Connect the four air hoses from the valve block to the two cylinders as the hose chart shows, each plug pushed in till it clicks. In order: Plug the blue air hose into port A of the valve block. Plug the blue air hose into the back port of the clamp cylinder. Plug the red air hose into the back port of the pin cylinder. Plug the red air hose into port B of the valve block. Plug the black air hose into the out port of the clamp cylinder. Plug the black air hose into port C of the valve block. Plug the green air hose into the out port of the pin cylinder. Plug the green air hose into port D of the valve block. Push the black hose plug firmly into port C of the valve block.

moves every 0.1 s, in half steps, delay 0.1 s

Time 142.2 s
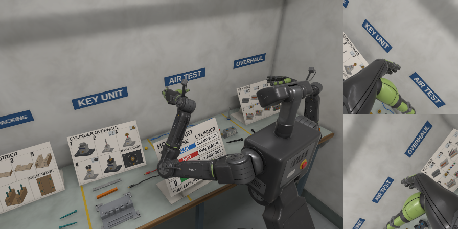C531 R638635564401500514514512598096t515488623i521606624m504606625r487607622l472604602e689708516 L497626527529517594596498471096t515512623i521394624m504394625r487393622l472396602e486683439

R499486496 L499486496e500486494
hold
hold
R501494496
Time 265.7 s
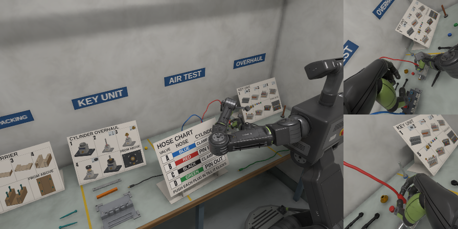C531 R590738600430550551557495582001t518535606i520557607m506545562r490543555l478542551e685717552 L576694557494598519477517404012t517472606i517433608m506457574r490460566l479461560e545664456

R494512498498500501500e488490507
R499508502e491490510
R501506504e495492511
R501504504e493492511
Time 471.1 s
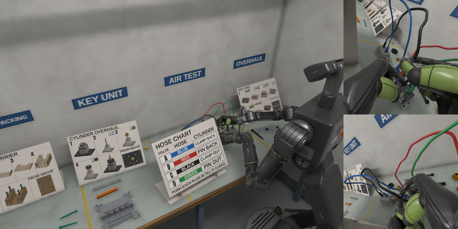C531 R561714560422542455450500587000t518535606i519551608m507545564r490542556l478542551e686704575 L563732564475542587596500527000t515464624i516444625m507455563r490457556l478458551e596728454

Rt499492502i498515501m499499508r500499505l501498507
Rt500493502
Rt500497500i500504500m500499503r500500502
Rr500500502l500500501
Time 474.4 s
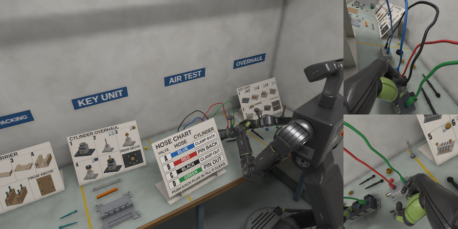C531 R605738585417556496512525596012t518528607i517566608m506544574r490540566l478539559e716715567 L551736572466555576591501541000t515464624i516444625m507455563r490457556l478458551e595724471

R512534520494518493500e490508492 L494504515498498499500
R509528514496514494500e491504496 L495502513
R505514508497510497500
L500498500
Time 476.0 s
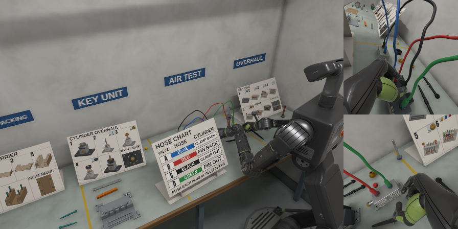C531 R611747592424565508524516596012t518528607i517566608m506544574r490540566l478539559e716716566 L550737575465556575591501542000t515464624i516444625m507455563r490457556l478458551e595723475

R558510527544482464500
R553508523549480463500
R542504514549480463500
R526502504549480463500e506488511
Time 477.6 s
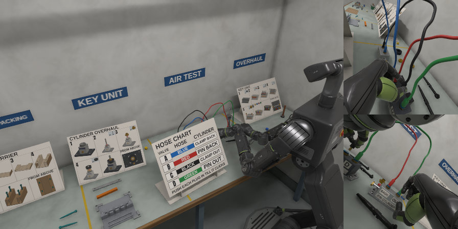C531 R605745587471572564460431560012t518528607i517566608m506544574r490540566l478539559e699713569 L550737575465556575591501542000t515464624i516444625m507455563r490457556l478458551e595723475

hold
L502500494
L501502492
L501504492
L501504496
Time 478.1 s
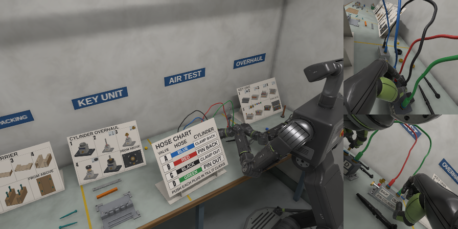C531 R605745587471572563460431560012t518528607i517566608m506544574r490540566l478539559e699713569 L550737575465556575591501542000t515464624i516444625m507455563r490457556l478458551e595724474

hold
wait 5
L501496498
hold
hold
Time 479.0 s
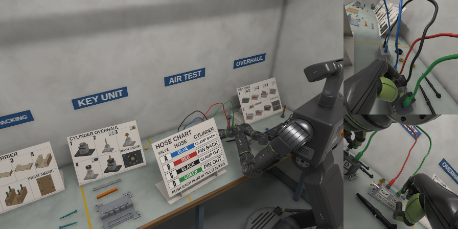C531 R605745587471572563460431560012t518528607i517566608m506544574r490540566l478539559e699713569 L550738574465556575591501542000t515464624i516444625m507455563r490457556l478458551e595724474

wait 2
L501500498
L501502498
hold
L503500499
hold
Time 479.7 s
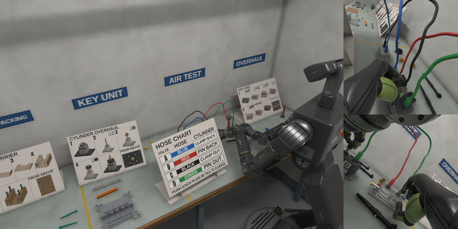C531 R605745587471572563460431560012t518528607i517566608m506544574r490540566l478539559e699713569 L550738574465556575591501542000t515464624i516444625m507455563r490457556l478458551e595724473

L501500498
L501500498
hold
hold
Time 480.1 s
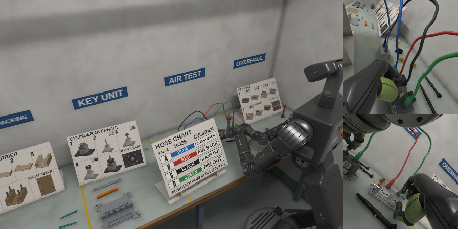C531 R605745587471572563460431560012t518528607i517566608m506544574r490540566l478539559e699713569 L550739574465556575591501542000t515464624i516444625m507455563r490457556l478458551e596724473

L501500498
hold
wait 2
L501500498
hold
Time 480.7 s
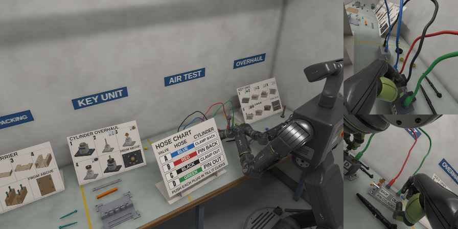C531 R605745587471572563460431560012t518528607i517566608m506544574r490540566l478539559e699713569 L550739574465556575591501542000t515464624i516444625m507455563r490457556l478458551e596724473

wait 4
L501500498
hold
hold
L501502498
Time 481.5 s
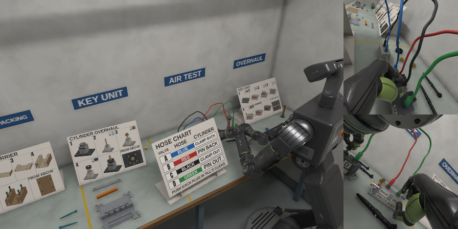C531 R605745587471572563460431560012t518528607i517566608m506544574r490540566l478539559e699713569 L550739574465556575591501542000t515464624i516444625m507455563r490457556l478458551e596724473

hold
hold
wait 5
L500502500
L500504500
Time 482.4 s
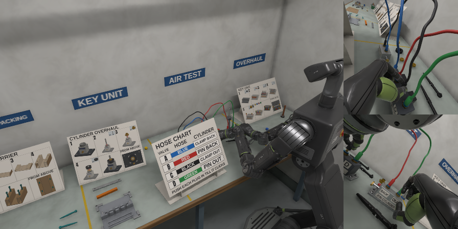C531 R605745587471572563460431560012t518528607i517566608m506544574r490540566l478539559e699713569 L550740574465556575591501542000t516464624i516444625m507455563r490457556l478458551e596724473

hold
L503504499
L503506499t504470486i507532482m500500499
hold
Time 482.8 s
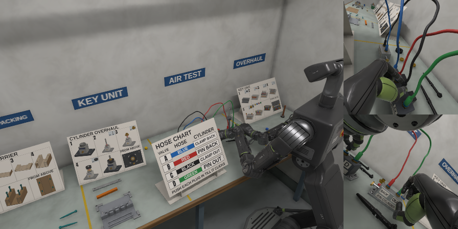C531 R605745587471572563460431560012t518528607i517566608m506544574r490540566l478539559e699713569 L550740574465556575591501542000t516464624i516444625m507455563r490457556l478458551e596724473

hold
L502504501
L502506501
R501498498
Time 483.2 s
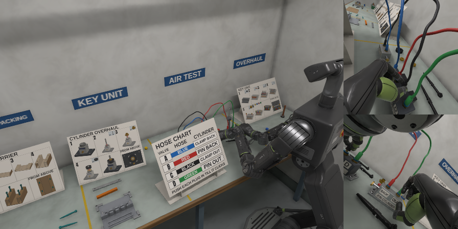C531 R605745587471572563460431560012t518528607i517566608m506544574r490540566l478539559e699713569 L550740574465556575591501542000t516464624i516444625m507455562r490457556l478458551e596724473

hold
hold
hold
L503506499t503467483i508535479
Lt503466483
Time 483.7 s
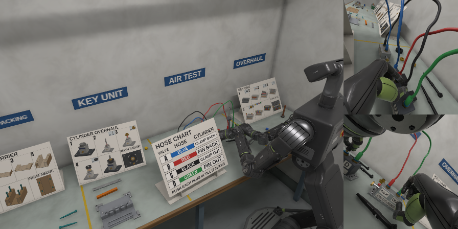C531 R605745587471572563460431560012t518528607i517566608m506544574r490540566l478539559e699713569 L550740574465555575591501542000t517464624i516444625m507455562r490457556l478458551e596724473

L502508501t503466482i508536478
L502510501
hold
L503510499
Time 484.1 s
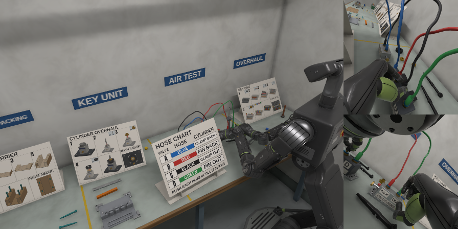C531 R605745587471572563460431560012t518528607i517566608m506544574r490540566l478539559e699713569 L550741574465555575591501542000t517464624i516444625m507455562r490457556l478458551e596724473

L502512501
L504512501
L504512501
hold
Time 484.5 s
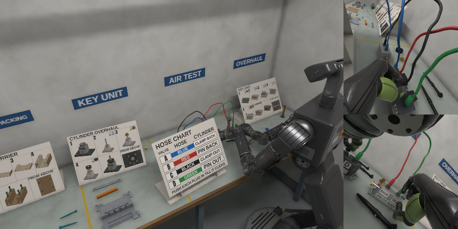C531 R605745587471572563460431560012t518528607i517566608m506544574r490540566l478539559e699713569 L550741574464555575591501542000t517464624i516444625m507455562r490457556l478458551e596724473

hold
Lt501466483
hold
hold
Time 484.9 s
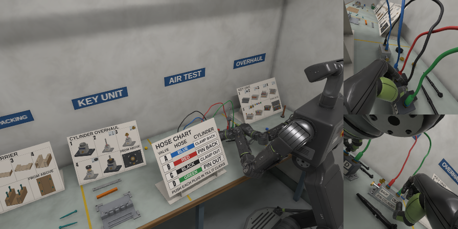C531 R605745587471572563460431560012t518528607i517566608m506544574r490540566l478539559e699713569 L550741574464555575591501542000t517464624i516444625m507455562r490457556l478458551e596724473

hold
L502514501
L502516501e496498500
L503516499
L502516501
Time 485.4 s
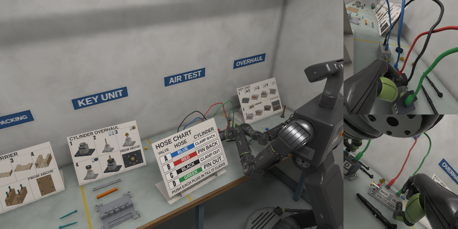C531 R605745586471572563460431560012t518528607i517566608m506544574r490540566l478539559e699713569 L550742574464555576591501542000t517464624i516444625m507455562r490457556l478458551e596724473

L502514501
hold
L502514501
L502516501t500466483
hold
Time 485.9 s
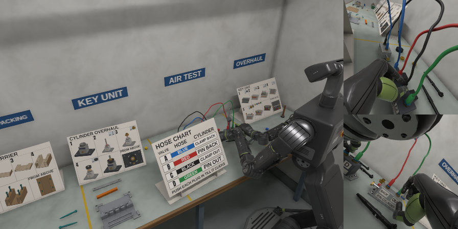C531 R605745586471572563460431560012t518528607i517566608m506544574r490540566l478539559e699713569 L550742574464555576591501542000t517464624i516444625m507455562r490457556l478458551e596724473

L502518501
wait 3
L502512501
L502506501
L500502500
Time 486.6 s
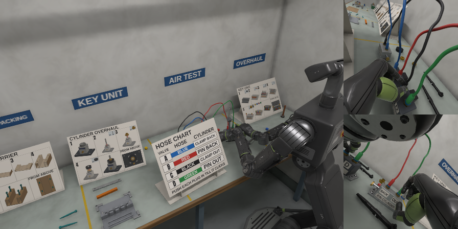C531 R605745586471572563460431560012t518528607i517566608m506544574r490540566l478539559e699713569 L550742574464555576591501542000t517464624i516445625m507455562r490457556l478458551e596724473

L501498498
L501496498
L501492498
L500490500
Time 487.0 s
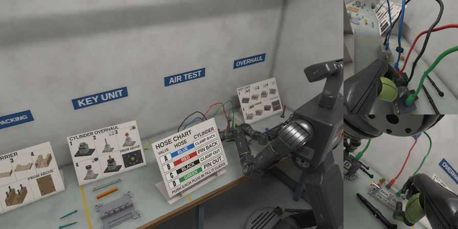C531 R605745587471572563460431560012t518528607i517566608m506544574r490540566l478539559e699713569 L550742574465556575591501542000t515463623i516445625m507455562r490457556l478458551e596724473

L500488500
L503488503t508475487i505525485
L506488507t509489495i503514492m499500501
Lt506512508i497484507m499502512r500503510l501503509
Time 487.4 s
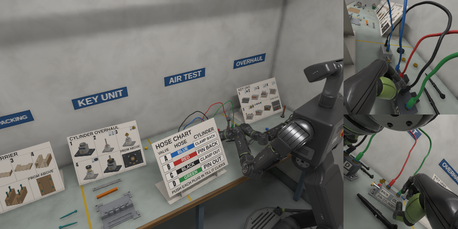C531 R604745586471572563460431560012t518528607i517566608m506544574r490540566l478539559e699713569 L549741573464556575591501542000t509447617i519459619m507455562r490457556l478458551e595724473

L504498500500500500500
Lt507509506
Lt508503502i500498501m500499503r500500502l500500501
Lt508503501i500499500m500500499r500499498l500499499
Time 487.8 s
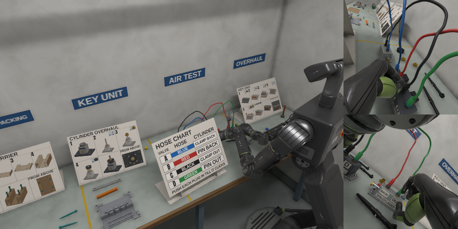C531 R605745587471572563460431560012t518528607i517566608m506544574r490540566l478539559e699713569 L550741573465556575591501542000t508451621i518453623m506457573r490460566l479461560e596724473

Lt508502501i500501500m500500498l500499498
R504496500 L501496496i499500501
R512496502 L508494484r500500499l500500499
R520494504 L517490472m500500499r500500499
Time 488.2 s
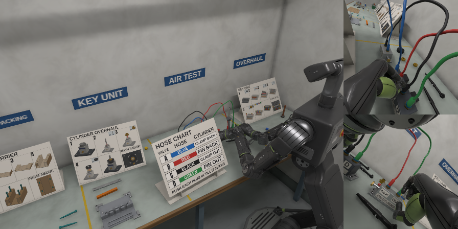C531 R605745587471572563460431560012t518528607i517566608m506544574r490540566l478539559e699713569 L549741573465556575591501542000t508451620i518455623m506457572r490459564l479460558e596724472

R522492504 L521486463t508500501i500499500l500500499
R522492504 L522482461t508499501i500501499m500500499r500500499
R518494505 L520484465t508498500i500502499m500500499r500500499
R512496502 L515488473t508497500m500500498r500500499l501500499
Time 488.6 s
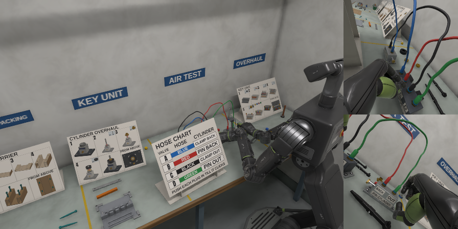C531 R609744588471572563460431560012t518528607i517566608m506544574r490540566l478539559e703713570 L553738566465556575591501542000t508451621i518455623m506457571r490459563l478461557e597726466

L508492486t508496499i500504498
R503498499 Lt508495499i501505498r500499499e494498498
Lt508494498i501506497r500499499l500499499
Lt508493498i501506497m500500499
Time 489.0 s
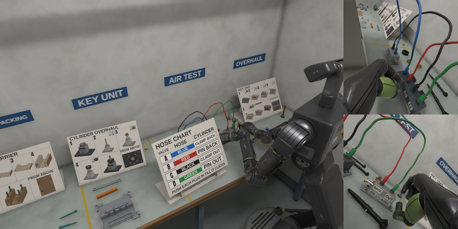C531 R611744588471572563460431560012t518528607i517566608m506544574r490540566l478539559e705712571 L555737563465556575591501542000t508451621i518456622m506456570r490459562l479461556e597727463

R505494498t499491501i499508499 L504496495t508494498i501505497r500500499
R523480496t498488501i499511499 L511486487t508506502i499493501m500500501r500501501l500501501
R541468494t498489501 L517476479t506523504i497476504m500501503r500500502l500500502
R550456492t499495499i499505500 L524468473t505530504i497471503m500500505r500499503l500500503
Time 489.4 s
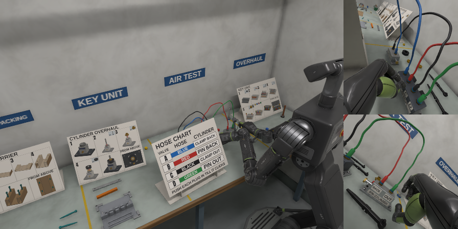C531 R614741588471572563460431560025t516519608i516575607m506544574r490540566l478539559e709711572 L557735561465556575591501542000t508451620i518455622m506456570r490459562l478460556e598727461

R556448489e541480520 L528460472t504531504i497469504r500500502l500500502
R556440489e543476521 L530452473t504518501i499483501r500500502
R551440490e540476518 L529448475l500501501
R542450491 L525456480r500501501
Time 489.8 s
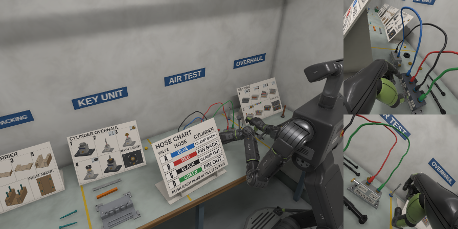C531 R625730586470572563460431560029t516517607i516578607m506544574r490540566l478539559e718707576 L563726555465556575591501542027t514482624i515424626m506456574r490459565l478460558e599728460

R528466494 L517472485r500501501
R512482496 L507486492l501500501
hold
hold
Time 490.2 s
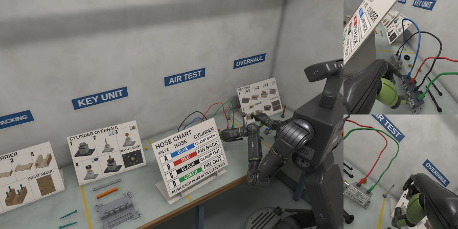C531 R630724585471572563460431560029t516517607i516578607m506544574r490540566l478539559e721705577 L566721553465557575591501542029t515484624i515423626m506456574r490460566l479461559e600728460

hold
hold
hold
L499498497
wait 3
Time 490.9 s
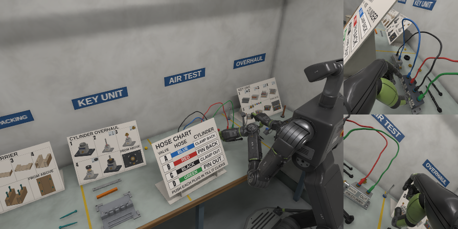C531 R630724585471572563460431560029t516517607i516578607m506544574r490540566l478539559e721705577 L565721553465556575591501542029t515484624i515423626m506456574r490460566l479461560e600728460

hold
hold
hold
hold
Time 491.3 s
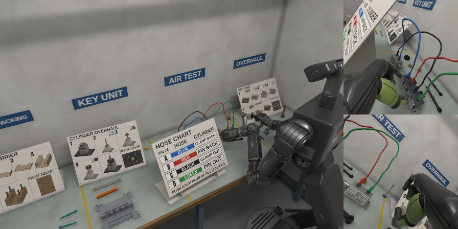C531 R630724585471572563460431560029t516517607i516578607m506544574r490540566l478539559e721705577 L565721553465556575591501542029t515484624i515423626m506456574r490460566l479461560e600728460

hold
hold
hold
hold
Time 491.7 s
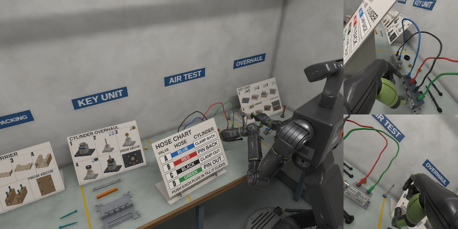C531 R630724585471572563460431560029t516517607i516578607m506544574r490540566l478539559e721705577 L565721553465556575591501542029t515484624i515423626m506456574r490460566l479461560e600728460

done
